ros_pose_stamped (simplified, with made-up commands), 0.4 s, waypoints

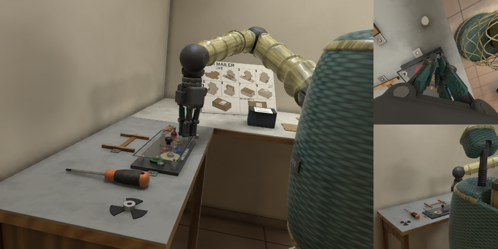R 462 -274 50, -1 0 -100, -67 75 0, 8. Base. Camera 405 589 293, 7 -97 -25, -99 -9 9
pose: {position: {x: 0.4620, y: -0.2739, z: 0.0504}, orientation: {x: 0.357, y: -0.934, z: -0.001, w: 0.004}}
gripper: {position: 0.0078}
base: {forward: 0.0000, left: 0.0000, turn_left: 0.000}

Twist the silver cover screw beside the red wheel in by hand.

pose: {position: {x: 0.4651, y: -0.2857, z: 0.0484}, orientation: {x: -0.065, y: -0.998, z: 0.003, w: 0.003}}
gripper: {position: 0.0069}
